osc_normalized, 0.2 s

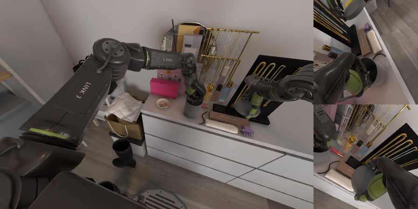R 518 -215 174, 0 0 -100, 100 1 0, 82, tips 16 -1 125, 21 96 126, 4 97 125, -12 91 122, -27 91 109. L 572 -9 92, -2 16 -99, -18 97 16, 0, tips 17 -37 106, 19 -52 107, 7 -44 68, -10 -41 61, -21 -40 55. Camera 100 25 518, 66 23 -72, 33 -94 0

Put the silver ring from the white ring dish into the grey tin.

[0.000, 0.002, 0.000, 0.000, 0.000, 0.000, -0.40, 0.000, 0.000, 0.000, 0.000, 0.000, 0.000, 0.000, 0.000, 0.000, 0.000, 0.000, 0.000, 0.000, 0.000, 0.000, -0.001, 0.003, -0.008, 0.003, 0.007, -0.003, 0.99, -0.003, 0.017, 0.002, 0.000, -0.013, 0.004, 0.000, 0.000, 0.000, 0.000, 0.000, 0.000, 0.000, 0.000, 0.000]
